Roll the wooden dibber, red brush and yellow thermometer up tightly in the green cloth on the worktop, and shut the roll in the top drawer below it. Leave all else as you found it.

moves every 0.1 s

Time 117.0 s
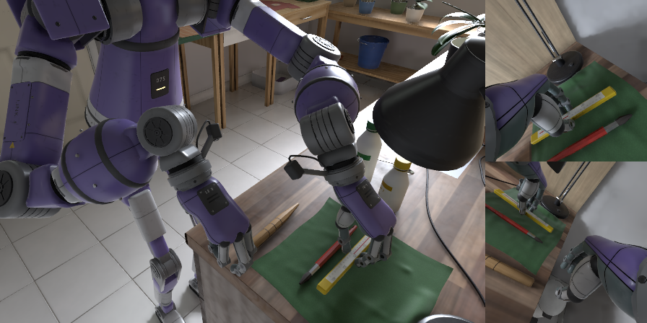C537 R495607334500600500569500428034t515522624i524572626m506571626r490540566e409591354 L548613339499600501431499573013t515467624i524439625m506439625r490457556e541562432

hold
hold
hold
L501505501500499500500
L501511502
L501513502
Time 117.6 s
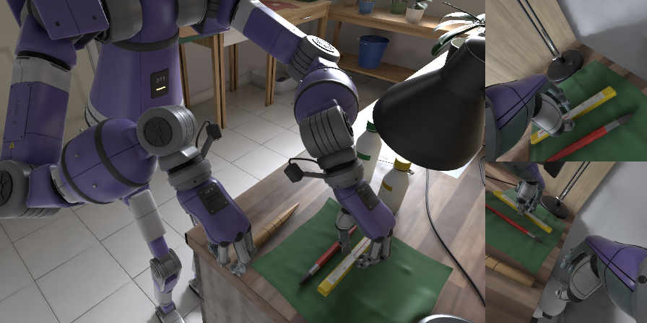C537 R494607334500600500569500428034t515522624i524572626m506571626r490540566e409590354 L549615340500600500431500572013t515467624i524439625m506439625r490457556e540563433

L501511501
L501509500
L500508500
L500505500500499499500
hold
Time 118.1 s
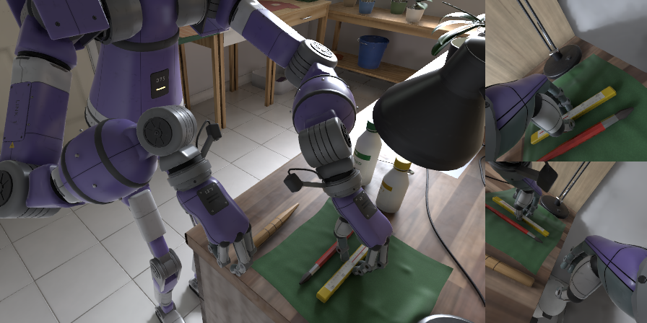C537 R495607334500600500569500428034t515522624i524572626m506571625r490540566e409591354 L549620340500600500430500572013t515467624i524439625m506439625r490457556e539565433

L500500500500500500500
hold
hold
Lt502485496i499508498m500507498
Lt500495498i500503499m500502499
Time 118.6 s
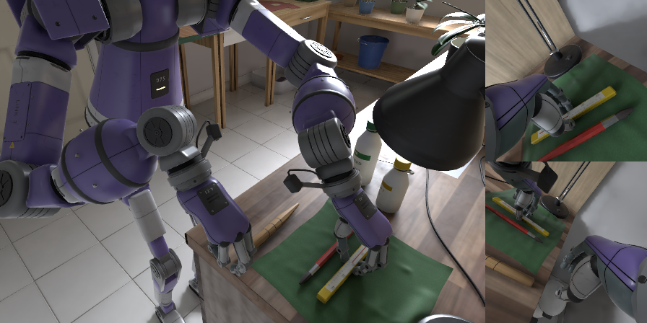C537 R495607334500600500569500428034t515522624i524572626m506571625r490540566e409590354 L549620340500600500430500572013t515467624i524439625m506439625r490457556e539565433

Lt500501500i500499500m500499500
Lt500501500
Lt500501500i500498500m500498500
Lt500502500i500498500m500498500
Lt500505500i500495500m500495500r500501502
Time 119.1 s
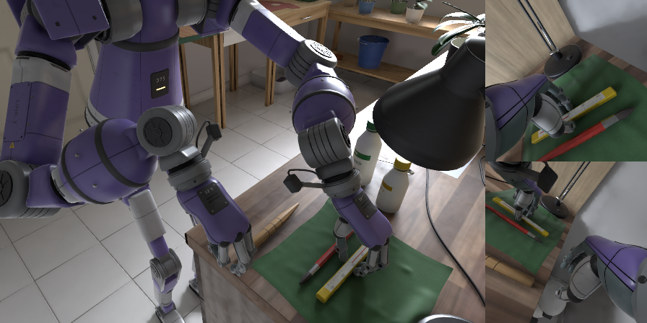C537 R495607334500600500569500428034t515522624i524572626m506571625r490540566e409590354 L549620340500600500430500572019t515470624i524436625m506436625r490457556e539565433

Lt500505500i500495500r500501505
Lm500496500r500501505
Lt500502500i500498500r500501506
Lr500501505
Lr500501504
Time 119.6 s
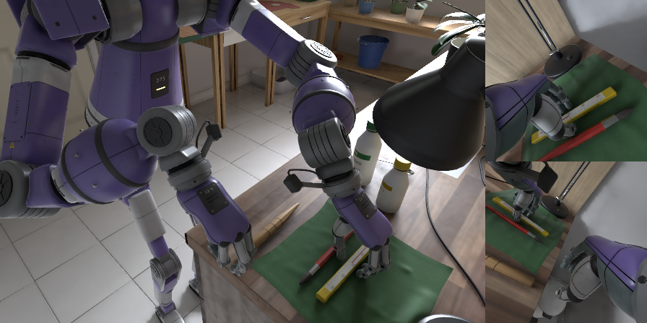C537 R495607334500600500569500428034t515522624i524572626m506571625r490540566e409590354 L549620340500600500430500572029t515475624i524431625m506431625r490459564e539565433

hold
L500499500
L500498500
L500494500
L500489500
L500480500
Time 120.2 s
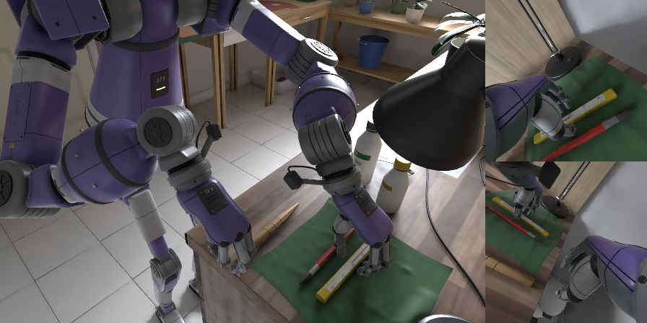C537 R495607334500600500569500428034t515522624i524572626m506571625r490540566e409590354 L549617340500600500430500572029t515475624i524431625m506431625r490460566e540565433

L499475503e508487503
L496475516
L492480531
L489487543
L487494550
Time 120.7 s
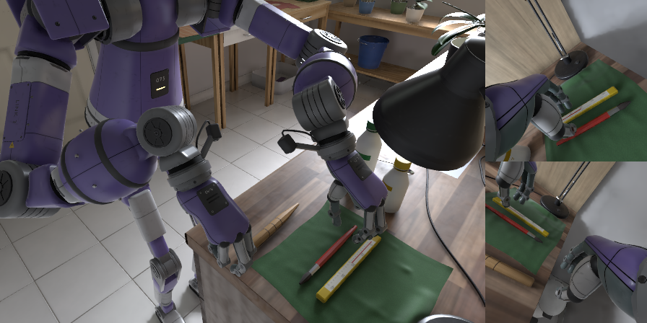C537 R495607334500600500569500428034t515522624i524572626m506571625r490540566e409590354 L546606351501600500430501572029t515475624i524431625m506431625r490460566e547562442

L488498553e517503543
R502500503 L490499554e515500545
R512501517 L493500554501499501500e512500545
R524503531500498500500 L495501554e509500546
R530504539 L497501554501499501500e507498548
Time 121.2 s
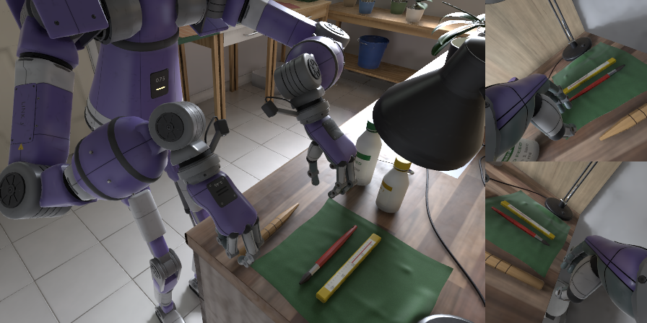C537 R499608341500600500570500429035t515522624i524572626m506571626r490540566e414592356 L542606378500600500430501571029t515475624i524431625m506431625r490460566e555563466

R531503541500497500500 L497500555e505494550
R530504541501497501500 L497501555500498500500e502492552
R528504538501497500500 L497501551
R518502525 L498501533
L500501512501500501500
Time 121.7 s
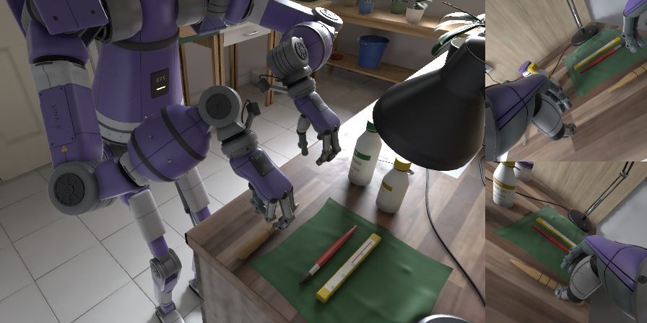C537 R513609360500600501573500432035t515522624i524572626m506571625r490540566e429596363 L541606403501600499428501570029t515475624i524431625m506431625r490460566e555559490

R501500500500500500500
L500500499
R500502500
R499509500
R498518499499499500500
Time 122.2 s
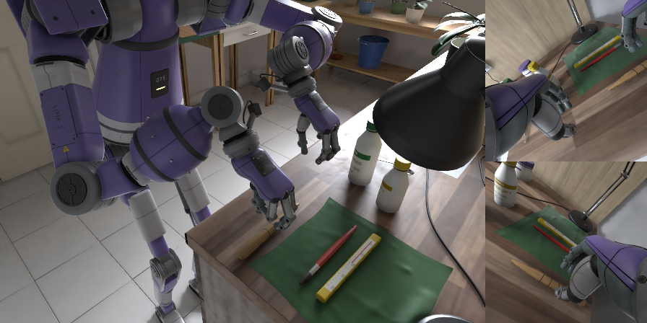C537 R513611360500600501573500432035t515522624i524572626m506571626r490540566e429596363 L541606404500600500428500570029t515475624i524431625m506431625r490460566e555559490

R499520499
R499517499
R500514500
R500513500
R500508500
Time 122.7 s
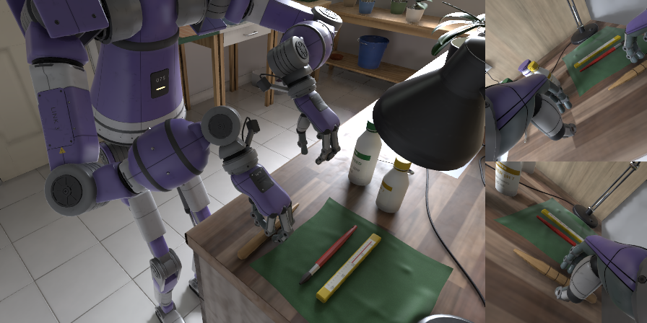C537 R513619359500600500574500432035t515522624i524572626m506571625r490540566e425599365 L541606403500600500428500570029t515475624i524431625m506431625r490460566e555559490

hold
hold
hold
Rt500504500i500494500m500495500
hold
Rt500504501i500494500m500495500
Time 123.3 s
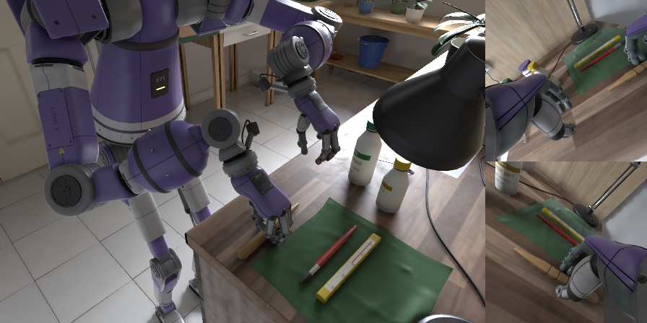C537 R513620359500600500574500432026t515525624i524566626m506567626r490540566e425599365 L541606403500600500428500570029t515475624i524431625m506431625r490460566e555559490

Rt500504501i500494500m500494500
Rt500504500i500494500m500495500
Rt500506500i500494500m500494500
Rt500506500i500494500m500494500
Rt500503500m500494500
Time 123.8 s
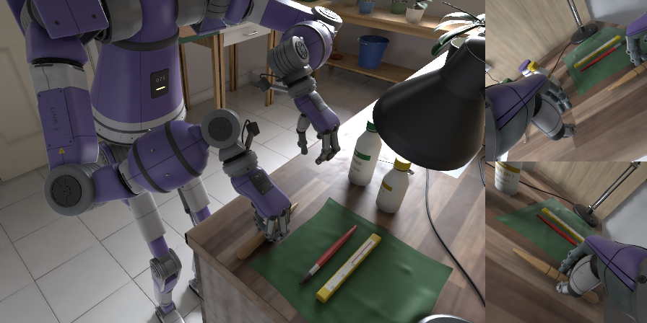C537 R513620359500600500574500432015t515530625i524559626m506560626r490540566e425599365 L541606403500600500428500570029t515475624i524431625m506431625r490460566e555559490

Rt500506498i499496498m500498498
Rt501515495i498493497m500495496r500500498
Rt502523492i498491496m500492495r500500497
Rt503523492i498490496m499490496r500500497
Ri498489496r500500497
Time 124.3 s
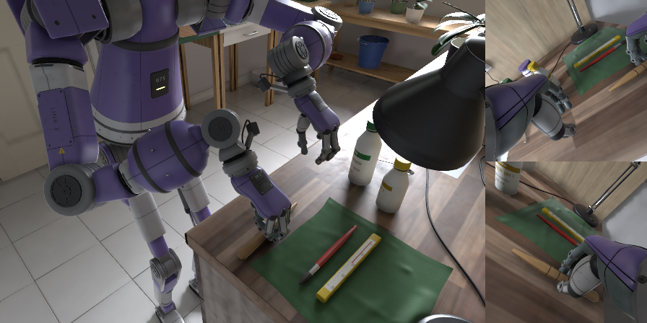C537 R513620359500600500574500432012t515532624i523559625m506559625r490540563e425599365 L541606403500600500428500570029t515475624i524431625m506431625r490460566e555559490

Rr500500497
Rm500490495r500500497
hold
Rr500501497
R500494499e503497495
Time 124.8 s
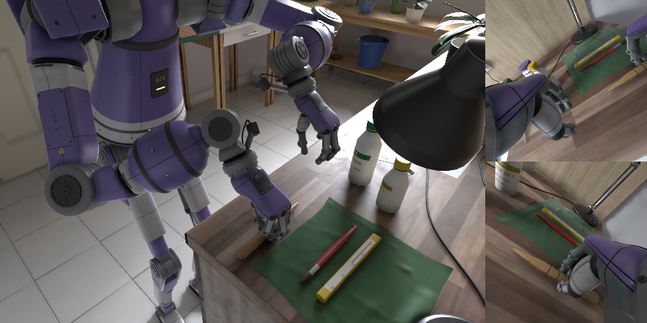C537 R513620359500600500574500432012t515532624i523559625m507559625r490541558e425599365 L541606403500600500428500570029t515475624i524431625m506431625r490460566e555559490

R501483499e508494493
R506474496r500501498e515492492
R512471493500501500500e521489493
R521477487
R533484480500502500500
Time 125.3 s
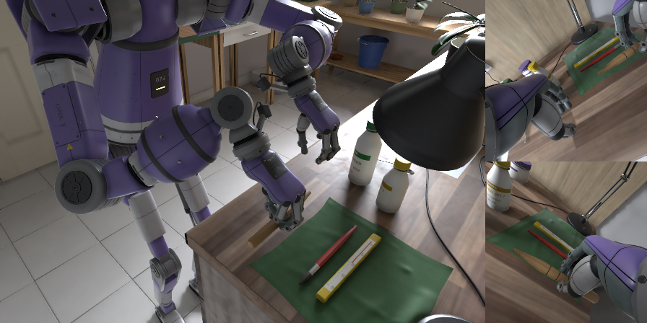C537 R520608355500600500573500432012t515532624i523559625m507559625r490542556e433594362 L541606403500600500428500570029t515475624i524431625m506431625r490460566e555559490

R541492475501503500500
R544494473500503500500e537480496
R544496473500503500500e533473490
R542497473500503499500e532472492
R535503477e525480499
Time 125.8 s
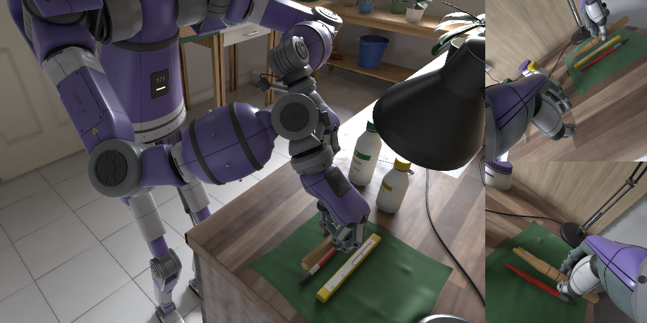C537 R542606341499600501569501428012t515532624i523559625m507559625r490542556e452582358 L541606403500600500428500570029t515475624i524431625m506431625r490460566e556559490

R524514484499501499500
R513516490
R505509495
hold
R500501500
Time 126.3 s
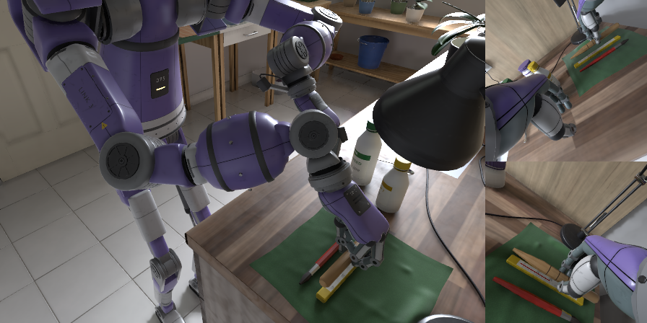C537 R547610337500600500569500427012t515532624i523559625m507559625r490542556e456580360 L541606403500600500428500570029t515475624i524431625m506431625r490460566e556559490

hold
hold
R500506501
R501511501
R502513502
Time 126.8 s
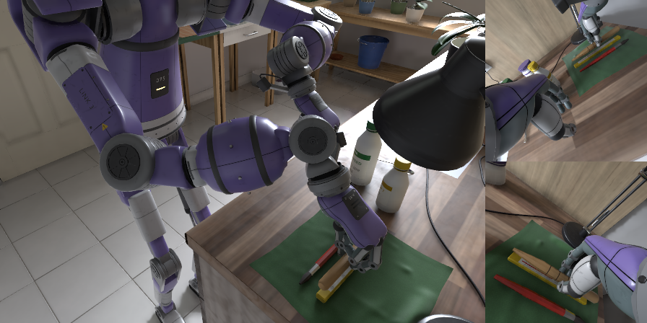C537 R547614338500600500569500427012t515532624i523559625m507559625r490542556e456581360 L541606403500600500428500570029t515475624i524431625m506431625r490460566e556559490

R502510501
R500509501
R500507500
R500505500
hold
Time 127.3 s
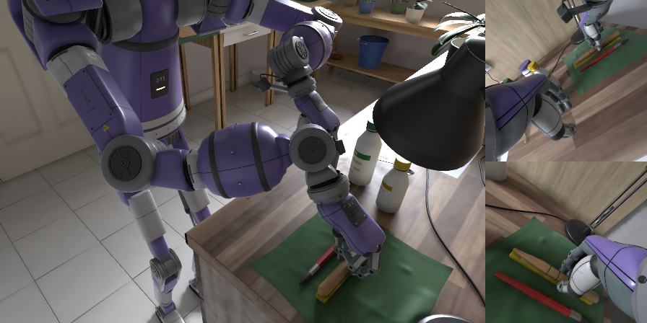C537 R547617338500600500569500427012t515532624i523559625m507559625r490542556e456582362 L541606403500600500428500570029t515475624i524431625m506431625r490460566e556559490

hold
hold
Rt501511497i499494498m499495498 Lt500502500i500498500m500498500
Rt499500500i500499500m500499500
Rt500499500i500501500m500501500
Rt500499500i500502500m500502500
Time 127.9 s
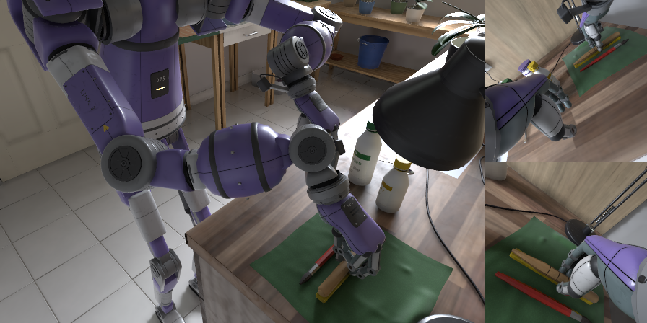C537 R547617338500600500569500427016t515529625i523560626m507560625r490542556e456582362 L541606403500600500428500570032t515477624i524429625m506429625r490460566e556559490

Rt500499500i500503500m500502500
Rt500498500i500503500m500503500
Rt500494500i500508500m500508500r500499504
Rt500496500r500498506
Rr500498506
